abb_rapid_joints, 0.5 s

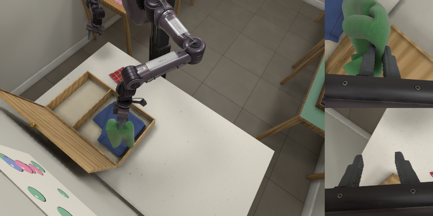R joints 6 56 -46 127 -46 -63 48, 359 -173 176, 40 0 -91, -80 48 -35, 50. L joints 82 98 -87 103 -62 -23 64, 448 602 355, 39 36 -85, 32 81 49, 12. Torso joints 903. Base. Camera 474 922 1208, -27 -33 -90, -88 47 9
T_ROB_R: MoveAbsJ [6.0,56.0,-46.1,126.9,-45.9,-63.3,47.7], vmax, fine, tool0;
T_ROB_R: g_MoveTo 49.9;
T_ROB_L: MoveAbsJ [82.0,98.5,-86.7,102.5,-62.0,-23.1,64.4], vmax, fine, tool0;
T_ROB_L: g_MoveTo 11.8;
Set_torso [902.9];
Set_base [0.0,0.0,0.0];

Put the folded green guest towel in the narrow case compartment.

T_ROB_R: MoveAbsJ [6.1,55.5,-45.9,126.5,-46.6,-63.4,47.8], vmax, fine, tool0;
T_ROB_L: MoveAbsJ [82.0,98.1,-86.8,102.0,-61.8,-22.9,63.8], vmax, fine, tool0;
T_ROB_L: g_MoveTo 6.4;
Set_base [-0.9,-0.4,0.1];
